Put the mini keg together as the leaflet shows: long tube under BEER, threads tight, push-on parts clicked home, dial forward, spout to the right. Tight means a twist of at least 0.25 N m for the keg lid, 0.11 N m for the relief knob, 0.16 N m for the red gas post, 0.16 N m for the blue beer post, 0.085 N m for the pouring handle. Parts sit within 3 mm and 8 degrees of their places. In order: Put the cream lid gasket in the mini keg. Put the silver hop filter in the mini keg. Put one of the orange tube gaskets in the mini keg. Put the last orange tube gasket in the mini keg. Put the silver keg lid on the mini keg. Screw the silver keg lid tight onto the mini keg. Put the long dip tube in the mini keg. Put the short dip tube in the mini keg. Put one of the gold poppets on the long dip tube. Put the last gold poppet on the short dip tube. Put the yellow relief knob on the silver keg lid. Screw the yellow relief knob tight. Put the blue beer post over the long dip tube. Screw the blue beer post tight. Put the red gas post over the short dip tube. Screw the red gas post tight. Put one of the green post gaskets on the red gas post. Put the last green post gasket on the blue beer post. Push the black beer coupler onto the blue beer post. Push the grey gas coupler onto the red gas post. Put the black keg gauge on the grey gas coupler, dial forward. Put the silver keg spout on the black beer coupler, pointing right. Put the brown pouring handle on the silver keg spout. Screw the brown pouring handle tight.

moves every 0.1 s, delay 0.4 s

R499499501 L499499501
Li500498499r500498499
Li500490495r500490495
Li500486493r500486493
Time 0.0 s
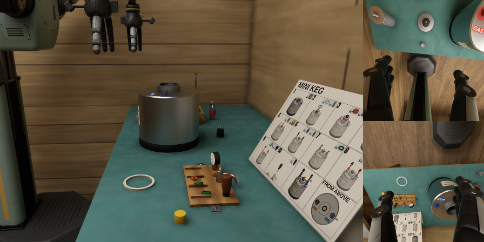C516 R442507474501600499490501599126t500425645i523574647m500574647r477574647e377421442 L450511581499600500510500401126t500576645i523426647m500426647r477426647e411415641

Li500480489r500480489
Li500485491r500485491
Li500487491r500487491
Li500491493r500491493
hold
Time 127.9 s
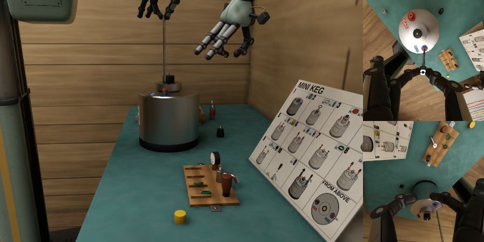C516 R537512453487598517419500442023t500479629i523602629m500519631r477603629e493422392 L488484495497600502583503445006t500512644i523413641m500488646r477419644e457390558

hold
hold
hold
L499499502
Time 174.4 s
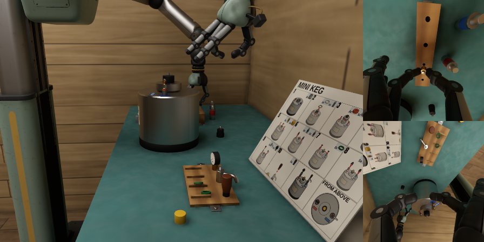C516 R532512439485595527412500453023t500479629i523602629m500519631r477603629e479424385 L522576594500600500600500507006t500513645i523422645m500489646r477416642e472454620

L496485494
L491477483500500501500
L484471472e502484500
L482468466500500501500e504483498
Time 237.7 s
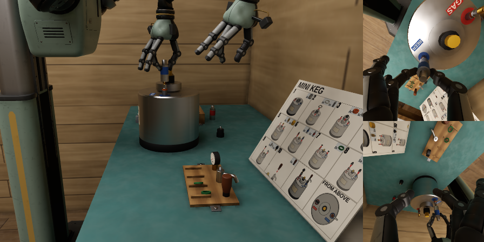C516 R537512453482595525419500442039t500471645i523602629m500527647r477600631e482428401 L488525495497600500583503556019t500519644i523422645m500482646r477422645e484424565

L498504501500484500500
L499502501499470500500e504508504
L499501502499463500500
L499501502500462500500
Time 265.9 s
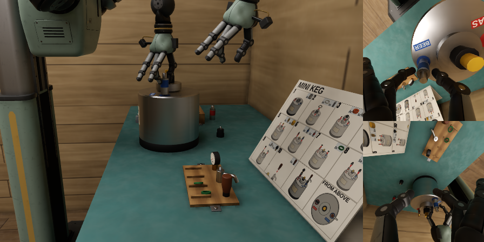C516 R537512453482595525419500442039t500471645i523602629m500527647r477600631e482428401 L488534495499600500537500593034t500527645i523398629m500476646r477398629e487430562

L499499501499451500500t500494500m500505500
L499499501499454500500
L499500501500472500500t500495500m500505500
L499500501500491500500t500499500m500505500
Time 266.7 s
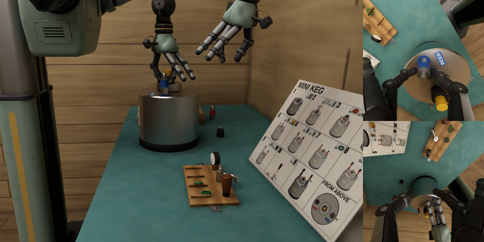C516 R537512453482595525419500442039t500471645i523602629m500527647r477600631e482428401 L488534495500600500421500561025t500522645i523398629m500480647r477398629e491438564

L498499500500551499500i500506505m500534481r500506505
L498499501500553500500t500475489i500506505m500535481r500506505e496489497
L498499501500554500500i500507505r500507505
L498499501500553499500i500507504r500507505
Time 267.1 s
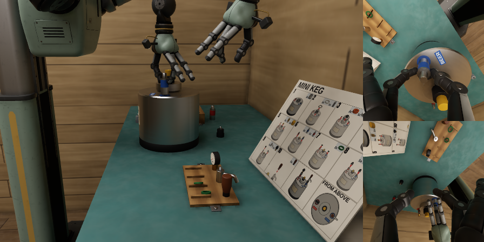C516 R537512453482595525419500442039t500471645i523602629m500527647r477600631e482428401 L488534495500600500446500584021t500520645i523402632m500482646r477402633e490435564

L497498501500553499500i500507504r500506504e494489496
L498498501501554500500i500507504r500506504
L498499501501553500500i500507504
L498499502500553500500i500507504e493488495
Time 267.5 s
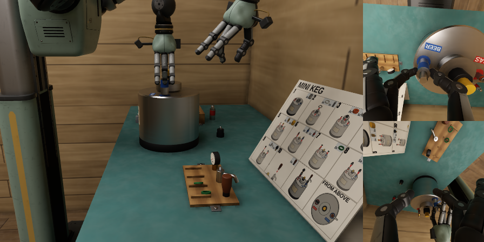C516 R537512453482595525419500442039t500471645i523602629m500527647r477600631e482428401 L488534495500600499514501599020t500520644i523408638m500482646r477408638e488431563

L498498502500554499500
L498499502500550499500i500504502
L498499502500530500500
L498498502500510500500
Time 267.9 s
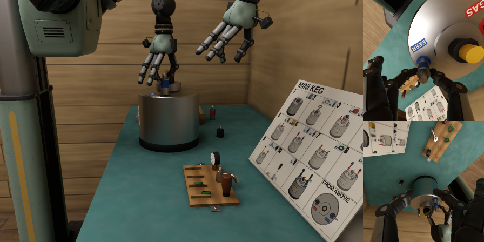C516 R537512453482595525419500442039t500471645i523602629m500527647r477600631e482428401 L488534495500600500582501557020t500520644i523417642m500482646r477414642e485425561

hold
hold
L498499502500514499500
L498499502500527499500e496493495
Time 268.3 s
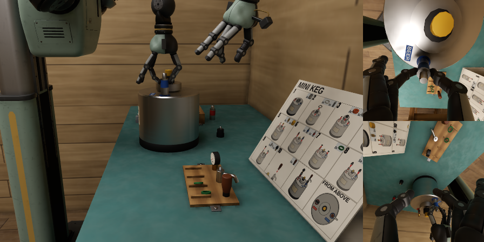C516 R537512453482595525419500442039t500471645i523602629m500527647r477600631e482428401 L488534495499600499600501503020t500520644i523421645m500482646r477415642e483423560

L498498502501520500500
hold
L499499502
hold
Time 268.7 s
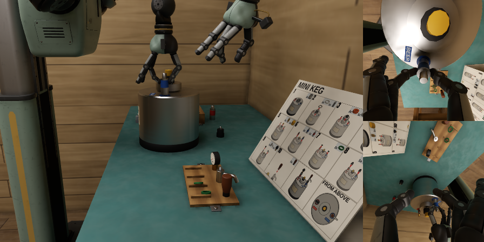C516 R537512453482595525419500442039t500471645i523602629m500527647r477600631e482428401 L488534495500600499599500489021t500520644i523421645m500482646r477415642e482421559

L499499502500502499500
L499499502500510499500
L498499502500517500500
L499499502500513500500
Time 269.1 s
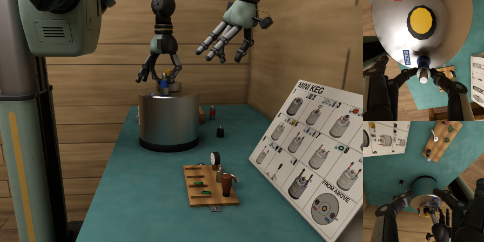C516 R537512453482595525419500442039t500471645i523602629m500527647r477600631e482428401 L488534495499600500597501478021t500520645i523421645m500482646r477415642e482420558

hold
hold
L499499502500510500500
L499499502500518500500
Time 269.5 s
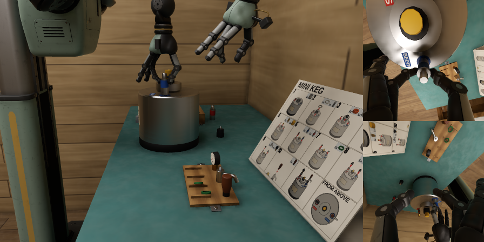C516 R537512453482595525419500442039t500471645i523602629m500527647r477600631e482428401 L488534494500600500592500461020t500520645i523421645m500482646r477415642e482420558

L499499503500513499500
hold
L500499503
hold
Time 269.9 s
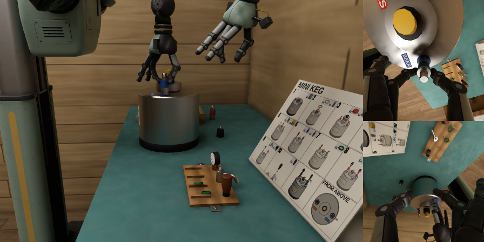C516 R537512453482595525419500442039t500471645i523602629m500527647r477600631e482428401 L487534494499600499585500447019t500519645i523421645m500483646r477415642e481419557

L500499503501502500500
L499499503501510500500
L499499502500517499500
L499499502500513499500e496495497
hold
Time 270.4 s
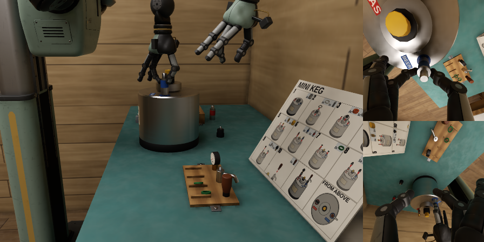C516 R537512453482595525419500442039t500471645i523602629m500527647r477600631e482428401 L487534494499600499584500445019t500519645i523421645m500483646r477415642e481419557

hold
L499499502500501500500
hold
L499499502500502500500
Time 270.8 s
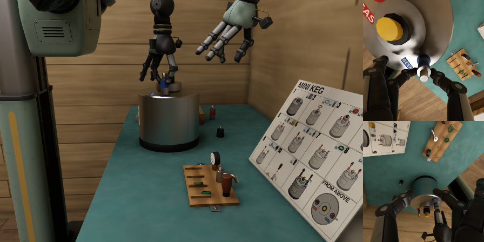C516 R537512453482595525419500442039t500471645i523602629m500527647r477600631e482428401 L487534494500600500573500432019t500520645i523421645m500483646r477415642e480417556

L499499502500509500500
L499499502500515499500
L499499502500512499500
hold
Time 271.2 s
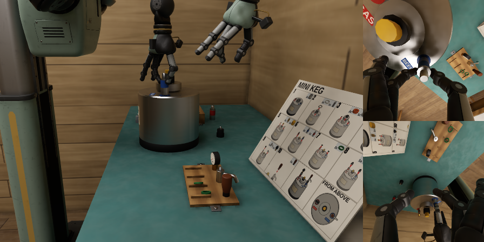C516 R537512453482595525419500442039t500471645i523602629m500527647r477600631e482428401 L487534494500600500573500431019t500520645i523421645m500483646r477415642e480417556

L498499501
hold
Lt500482492i500501500m500527487
Lt500494498m500510497
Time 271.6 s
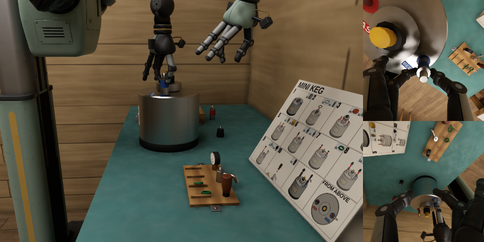C516 R537512453482595525419500442039t500471645i523602629m500527647r477600631e482428401 L487534494500600500562500422019t500520645i523421645m500483646r477415642e479416555

Lt500501500i500499500m500500501
Li500499500m500499500
hold
Lt500500499m500499499
Lt500502500m500497500
Lt500506500i500492496m500493500r500494496
Lt500507500i500486492m500493500r500491494
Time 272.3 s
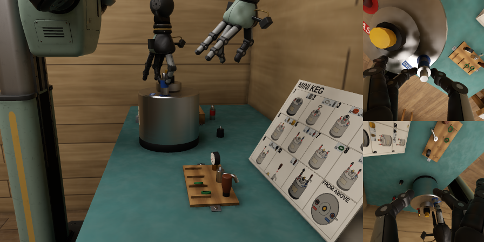C516 R537512453482595525419500442039t500471645i523602629m500527647r477600631e482428401 L487534494500600500561500421025t500523645i523421645m500480646r477415642e479416555

Lt500505500i500483489m500495500r500487491
Li500485489r500488491
Li500489492
Lr500495495
Li500496497r500497497
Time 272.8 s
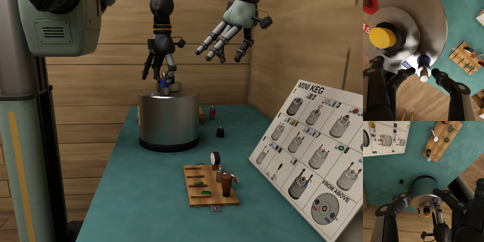C516 R537512453482595525419500442039t500471645i523602629m500527647r477600631e482428401 L487534494500600500561500421037t500528645i523409638m500474646r477407637e479416555

L499499501
Lr500496496
L499498501r500496496
L499492501
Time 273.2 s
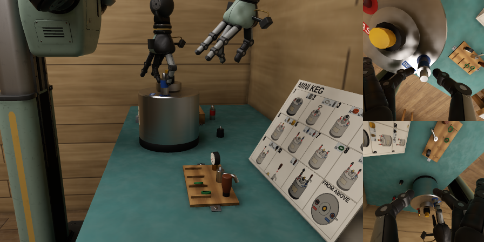C516 R537512453482595525419500442039t500471645i523602629m500527647r477600631e482428401 L487534494500600500561500421038t500529645i523397629m500473646r477401632e479416555

L499485502
L502478504
L507476508500501500500
L519482516500503500500
L529491525500505500500e496496517
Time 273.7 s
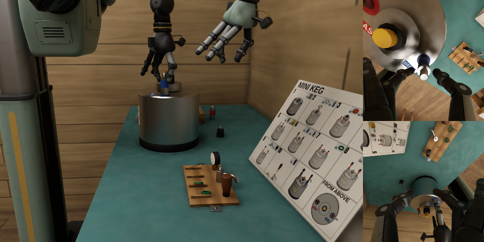C516 R537512453482595525419500442039t500471645i523602629m500527647r477600631e482428401 L487530495500600500561500421038t500529645i523398629m500473646r477401632e478414557

L536496531500506500500e498499518
L539499533500507500500e501502517
L538502535500506500500e502504515
L535504536500506500500
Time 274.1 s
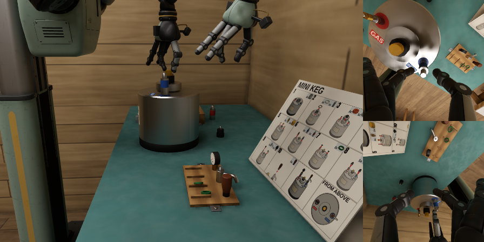C516 R537512453482595525419500442039t500471645i523602629m500527647r477600631e482428401 L497523503500600500557500418038t500529645i523398629m500473646r477401632e475411564

L532507538500506499500e507512519
L528510540500505499500e512521527
L524514543500506500500e514529533
L520518544500508499500e512533535
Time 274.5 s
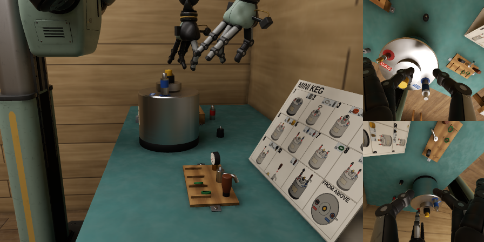C516 R537512453482595525419500442039t500471645i523602629m500527647r477600631e482428401 L512524516499600499550500413038t500529645i523398629m500473646r477401632e475412571

L515521544501507499500e508531532
L512523544501507499500e506532531
L510524544500507500500e503534532
L510525544500506500500e500530528
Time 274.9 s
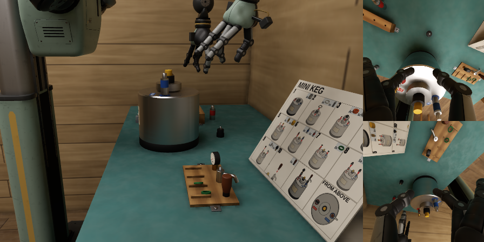C516 R537512453482595525419500442039t500471645i523602629m500527647r477600631e482428401 L525532537500600499539499408038t500529645i523398629m500473646r477401632e479423586

L511525544501506499500e499528524
L511524543501506499500e498529523
L510524543500506500500e497528521
L509524544500506500500e497526517
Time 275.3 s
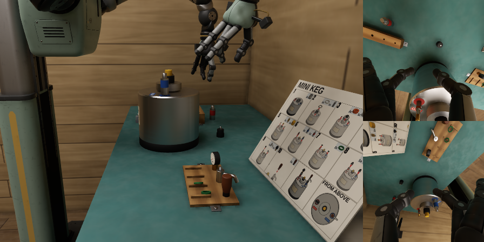C516 R537512453482595525419500442039t500471645i523602629m500527647r477600631e482428401 L529542553499600499531499405038t500529645i523398629m500473646r477401632e480436600

L510524543500506499500e497524514
L510524543501506499500e498521510
L510523541501506499500e498523509
L509522538500505500500e499523507
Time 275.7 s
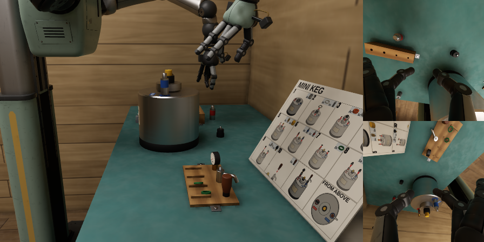C516 R537512453482595525419500442039t500471645i523602629m500527647r477600631e482428401 L535555575499600499521499402038t500529645i523398629m500473646r477401632e478448610

L506520529500504500500e502517501
L504518518
L501516508501501499500
L499513502
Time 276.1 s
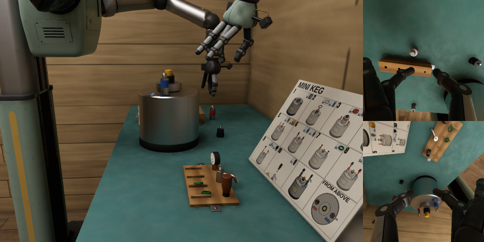C516 R537512453482595525419500442039t500471645i523602629m500527647r477600631e482428401 L539564591499600499513499401038t500529645i523398629m500473646r477401632e477458615

L499508500
hold
hold
hold
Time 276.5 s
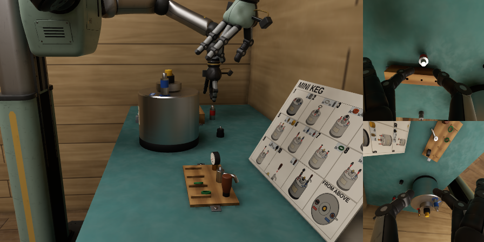C516 R537512453482595525419500442039t500471645i523602629m500527647r477600631e482428401 L540572596500600500510500401038t500529645i523398629m500473646r477401632e478462615

hold
hold
hold
L498498499
L498498498
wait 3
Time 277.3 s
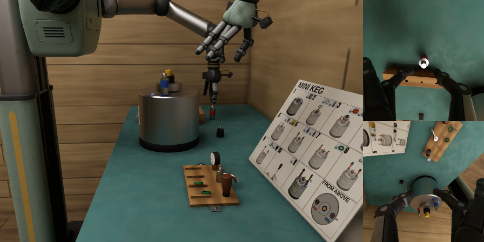C516 R537512453482595525419500442039t500471645i523602629m500527647r477600631e482428401 L540572596500600500511500401038t500529645i523398629m500473646r477401632e478462614

L499506500
L499514500
L498521500
L499524500
L499521500
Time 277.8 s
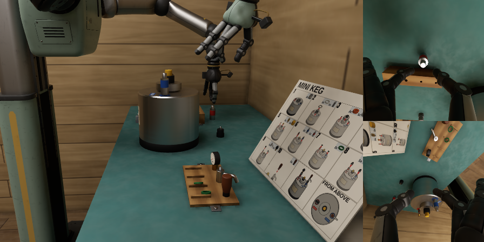C516 R537512453482595525419500442039t500471645i523602629m500527647r477600631e482428401 L540573596500600500511500401038t500529645i523398629m500473646r477401632e478463614

L499514500
L499507500
hold
hold
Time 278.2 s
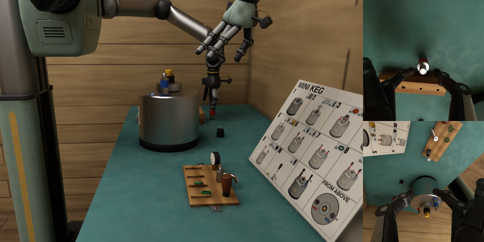C516 R537512453482595525419500442039t500471645i523602629m500527647r477600631e482428401 L540582596500600500511500401038t500529645i523398629m500473646r477401632e480469612

Lt500498500m500501500r500497497
Lt500495500m500504500
hold
Lt500495500m500504500r500496496
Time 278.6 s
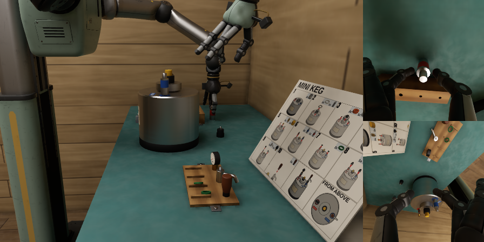C516 R537512453482595525419500442039t500471645i523602629m500527647r477600631e482428401 L540585596500600500511500401038t500529645i523398629m500473646r477401632e480470612

Lt500495500m500504500
Lt500495500m500504500
Lt500495500m500504500
Lt500499500m500501500
Lt500492497i500501501m500512496r500497498
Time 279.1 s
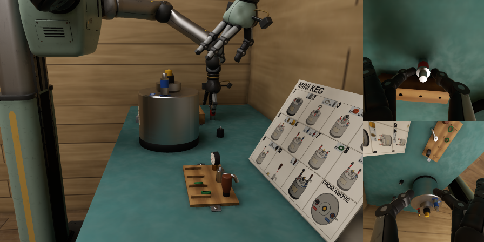C516 R537512453482595525419500442039t500471645i523602629m500527647r477600631e482428401 L540585596500600500511500401029t500524645i523398629m500477646r477402633e480470612

Lt500484494i500504504m500524490r500501500
Lt500478490i500508506m500533484r500504503
Li500508506m500532484r500506505
Lt500477490i500506505m500533483r500507505
Lt500477490i500507504m500534483r500507505
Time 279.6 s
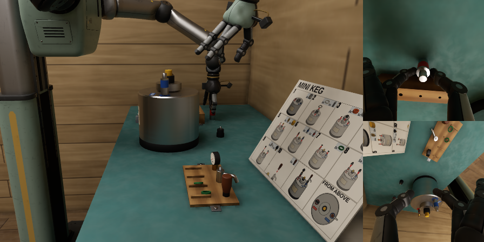C516 R537512453482595525419500442039t500471645i523602629m500527647r477600631e482428401 L540585596500600500511500401022t500520645i523399630m500481646r477401633e480470612

Li500507504r500506504
Li500507504r500507504
L499498499i500507504
L499493499i500507504
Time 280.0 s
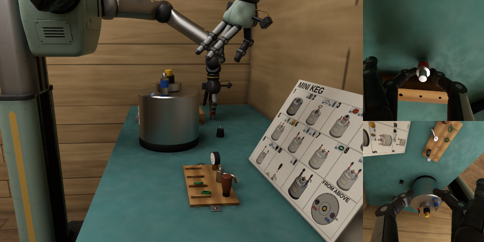C516 R537512453482595525419500442039t500471645i523602629m500527647r477600631e482428401 L540585596500600500511500401020t500519644i523407637m500481646r477409638e480470612

L499487500i500507504m500534482r500505502
L498484501
L498485500t500477489i500504502m500535481r500505502
L499490499r500504502
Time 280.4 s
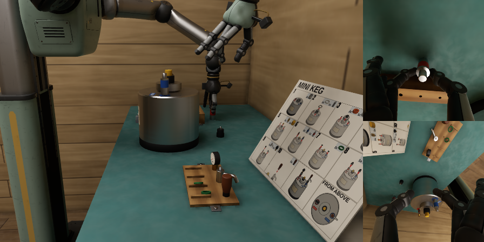C516 R537512453482595525419500442039t500471645i523602629m500527647r477600631e482428401 L540584596500600500510500401020t500519644i523416642m500481646r477415642e480470612

hold
hold
hold
L498493499
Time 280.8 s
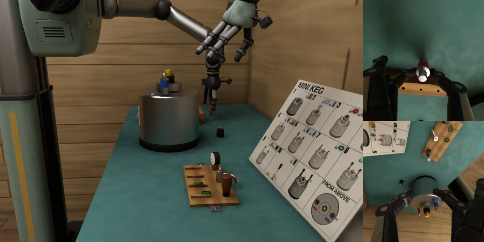C516 R537512453482595525419500442039t500471645i523602629m500527647r477600631e482428401 L540579596500600500510500401020t500519644i523421645m500481646r477420644e479466613

L495485496
L488477487500498500500
L481472477500496500500
L477467472500496500500
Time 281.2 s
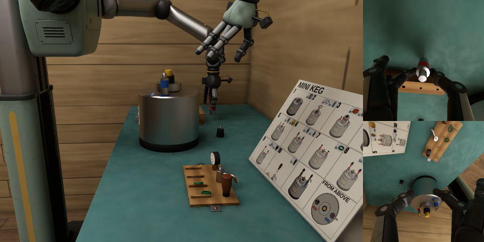C516 R537512453482595525419500442039t500471645i523602629m500527647r477600631e482428401 L540578596500600500510500401020t500519644i523422645m500481646r477423645e479466614

L475466471500496500500
L475465470500495500500
L475466471500495501500e497481499
L475466470500495501500
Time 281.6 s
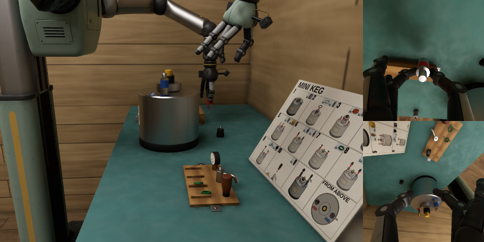C516 R537512453482595525419500442039t500471645i523602629m500527647r477600631e482428401 L533566587500600500515500401020t500519644i523422645m500481646r477423645e475459618

L476466470500496500500
L475466470500496500500e500474490
L475466470500495501500e501471487
L475465469500495501500e500471486
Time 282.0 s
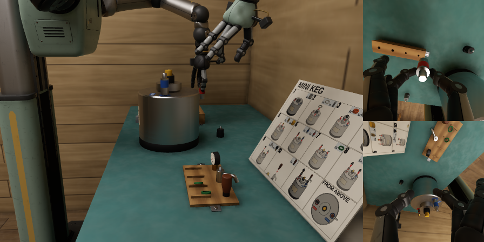C516 R537512453482595525419500442039t500471645i523602629m500527647r477600631e482428401 L522551574501600501522500403020t500519644i523422645m500481646r477423645e472451619

L475465470500496501500e499470485
L475465470500496501500e498467482
L475466470500495500500e496467481
L475466470500495500500e496472481
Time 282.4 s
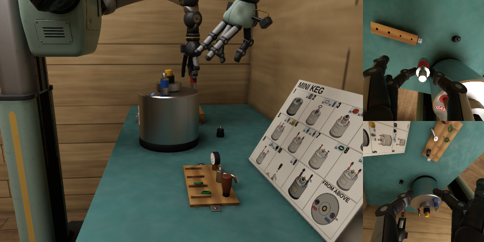C516 R537512453482595525419500442039t500471645i523602629m500527647r477600631e482428401 L512537561501600501529501404020t500519644i523422645m500481646r477423645e470439616

L475466470500496501500e497476482
L479471474500496501500e495475481
L483479479500496501500e494478483
L487493485e499490488
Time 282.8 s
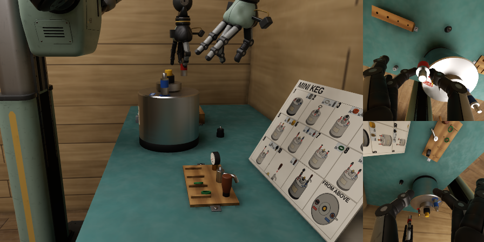C516 R537512453482595525419500442039t500471645i523602629m500527647r477600631e482428401 L500520546501600502537502407020t500519644i523422645m500481646r477423645e468425609

L491505491
L496511496
L498512499
L498508501
